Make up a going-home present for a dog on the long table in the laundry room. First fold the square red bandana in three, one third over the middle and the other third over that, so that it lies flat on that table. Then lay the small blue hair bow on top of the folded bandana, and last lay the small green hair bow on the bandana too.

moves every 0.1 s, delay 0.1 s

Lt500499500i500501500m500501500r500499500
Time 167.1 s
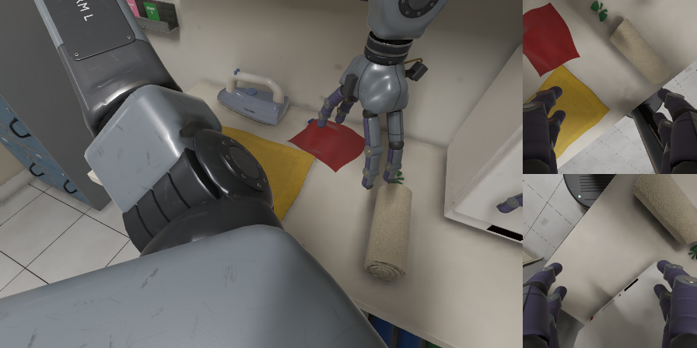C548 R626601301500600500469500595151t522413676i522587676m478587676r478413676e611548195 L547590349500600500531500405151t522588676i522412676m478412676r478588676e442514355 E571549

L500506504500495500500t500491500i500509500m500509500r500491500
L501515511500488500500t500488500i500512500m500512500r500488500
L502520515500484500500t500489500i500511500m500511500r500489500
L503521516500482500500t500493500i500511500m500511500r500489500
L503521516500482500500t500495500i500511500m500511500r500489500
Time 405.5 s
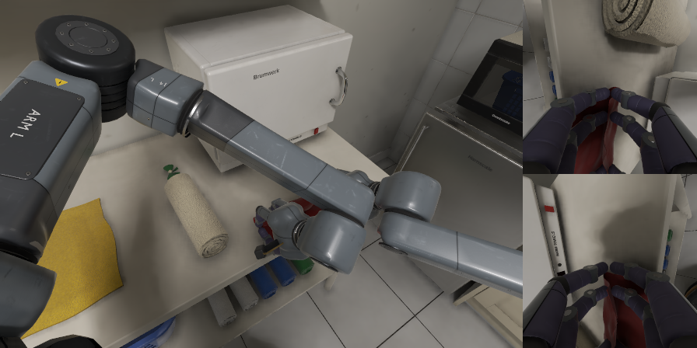C547 R547642366465573560536569437006t522486675i522512675m478513674r478488675e641574248 L507642343465573559464431563006t522513675i522488675m478487675r478512675e445542339 E514547

R504499493r500499501 L505499493m500498500r500502500
R505499490 L506499490m500501500
R506498489r500501500 L506499489r500499500
R505496491498500499500 L505496491498499499500
R504493493496500498500 L504492493496500497500
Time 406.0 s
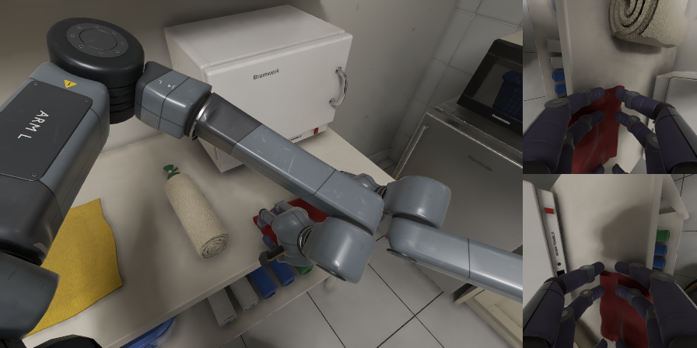C547 R549642362466573560536569437016t522483676i522518676m478518675r478482676e642572243 L509642339465573559464431563016t522517676i522483676m478482676r478518676e448543340 E514547

R502489497494500497500 L501489497495500497500
R499487500494500496500 L499487500494500497500
R498491501496500497500 L499492501496500497500
hold
L501500500
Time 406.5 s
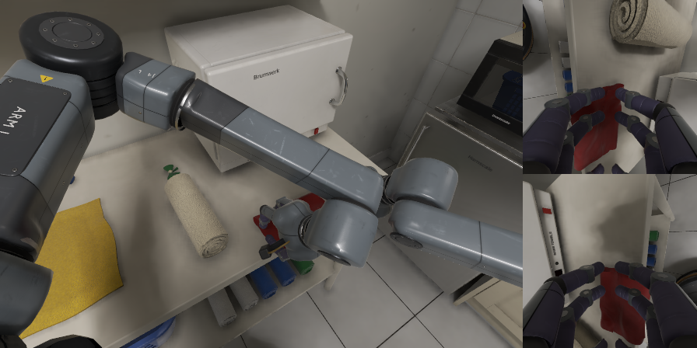C547 R550637360469579553540562432016t522483676i522518676m478518675r478483676e643569246 L510637337469579553460439568016t522517676i522482676m478483676r478518676e442541339 E514547

hold
hold
hold
L498500500
R499500500 Le502496499
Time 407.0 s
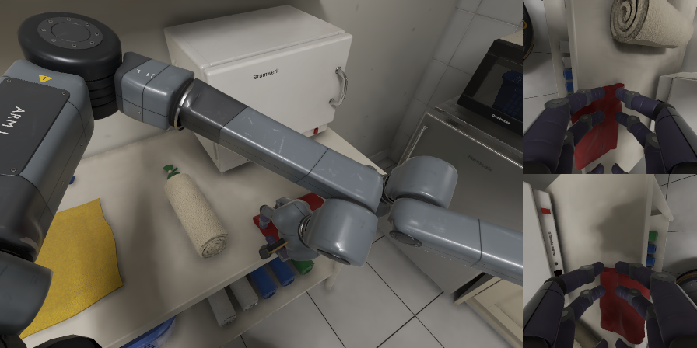C547 R550637360469579553540561432016t522483676i522518676m478518675r478483676e642569246 L510637337469579553460439568016t522517676i522482676m478483676r478518676e441541339 E514547

hold
hold
hold
hold
R503499492504500502500t500491500i500509500m500509500r500491500 L504499493504500502500t500508500i500492500m500492500r500508500
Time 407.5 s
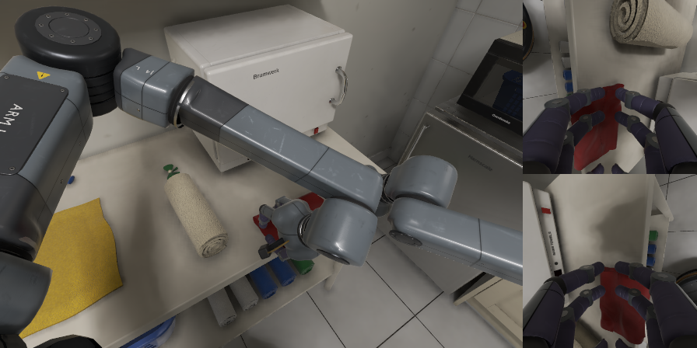C547 R550637360469579553540561432016t522483676i522518676m478518675r478483676e643569246 L510637337469579553460439568016t522517676i522482676m478483676r478518676e442540339 E514547

R508499483508500505500t500489500i500511500m500511500r500489500 L510498484508500505500t500511500i500489500m500489500r500511500
R513502475511500507500 L516501477510500507500
R515505472512500507500 L519505474511500507500
R511511477510500506500 L514511479511500506500e556507491
R506515484509500506500 L509515485509500505500e552499487
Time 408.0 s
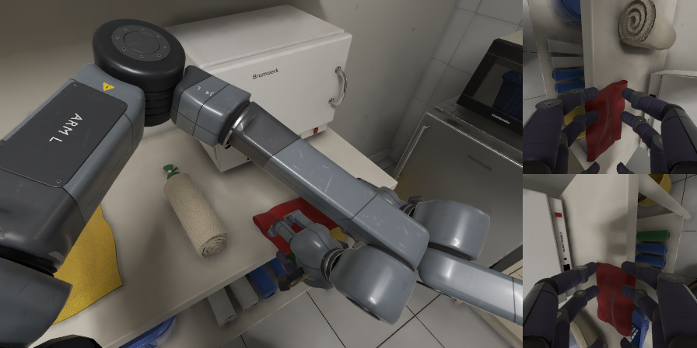C546 R555637350463566565533575443037t522472676i522528676m478528675r478472676e645568228 L516638327462566565467425557037t522528676i522472676m478472676r478528676e461543339 E514547

R503519488507499505500 L505518491507500504500e545497485
R501523493 L502521496e529500489
R500523500 L500522501e513505495
R496518506 L497519506e503508499
R495513507 L495513507e498506501
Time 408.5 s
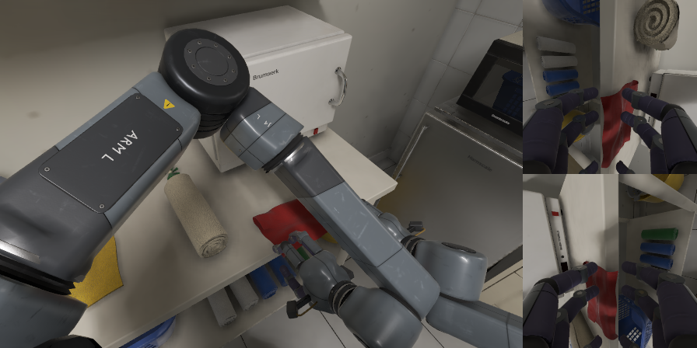C546 R556649346459558570529581449038t522472676i522529676m478529675r478472676e645571221 L518649325459558570471418550037t522528676i522472676m478472676r478529676e481544332 E514547

R497506504 L496505504e496502502
L499501500
R500499499501500500500
hold
hold
